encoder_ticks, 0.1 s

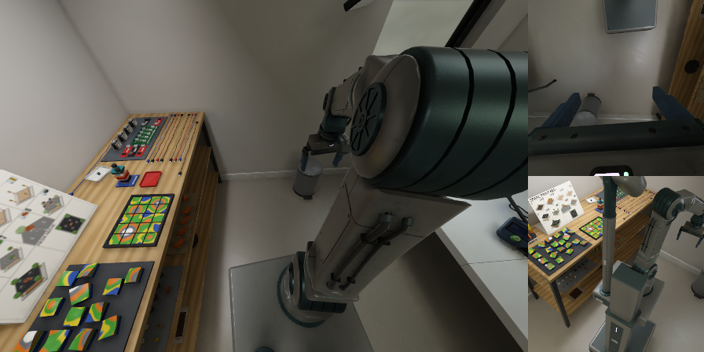R joints 15 -1 -8 120 0 61 -23, 386 -139 276, 0 0 -100, 0 100 0, 110. Torso joints 566. Base. Camera -2 135 715, 65 -13 -75, -19 -98 0
2219,2038,1958,3415,2046,2739,1788,110,566,0,0,2048

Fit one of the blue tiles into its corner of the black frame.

2219,2037,1958,3416,2046,2739,1788,110,566,5,0,2070
